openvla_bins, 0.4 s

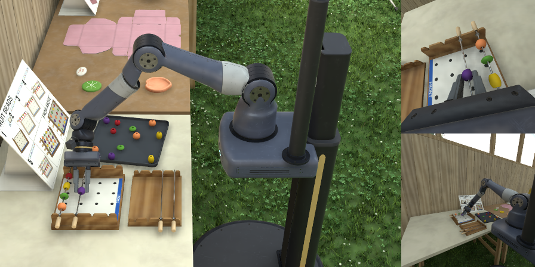R -386 180 1949, 0 99 -14, -100 0 -3, 23. Base. Camera 1376, 2 -80 -60

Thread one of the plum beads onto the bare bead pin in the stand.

129 158 88 128 128 128 0 128 128 128
